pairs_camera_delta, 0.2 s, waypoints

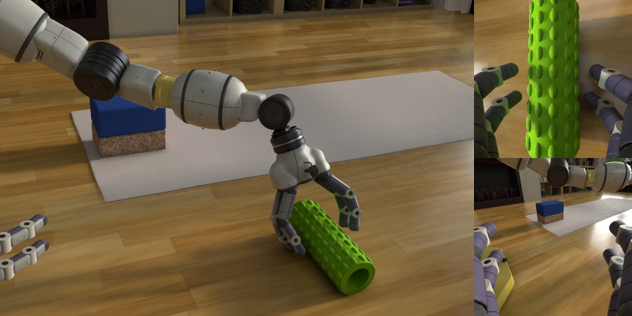R -500 132 1085, 20 -40 89, 98 17 -14, 202, tips 29 -117 235, 29 116 235, -29 116 235, -29 -116 235. L 221 195 1430, 36 93 12, -90 38 -22, 129, tips 29 79 235, 29 -76 235, -29 -76 234, -29 77 234. Camera 924, 5 -87 -49

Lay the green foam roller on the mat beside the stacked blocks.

R: position x=+0 y=+0 z=+0 rotation rx=+0.0 ry=+0.0 rz=+0.0 index index_x=+0 index_y=+0 index_z=+0 ring ring_x=+0 ring_y=+0 ring_z=+0 | L: position x=+0 y=+5 z=+4 rotation rx=+0.4 ry=-0.1 rz=-0.4 grip=-4 thumb thumb_x=+0 thumb_y=-1 thumb_z=+0 index index_x=+0 index_y=+8 index_z=+0 middle middle_x=+0 middle_y=+8 middle_z=+0 ring ring_x=+0 ring_y=-9 ring_z=+0
